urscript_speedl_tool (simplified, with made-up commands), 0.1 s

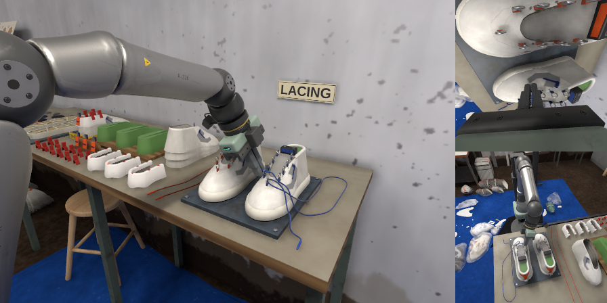R 74 279 599, 44 89 12, 52 -36 77, 3. Base. Camera 374, 0 36 93, 100 0 0

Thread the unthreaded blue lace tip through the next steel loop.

speedl(in_tool([0.071, -0.007, -0.031, -0.05, 0.01, -0.10]), a=5)
rq_move(254)
set_base([0.000, 0.000, 0.00])
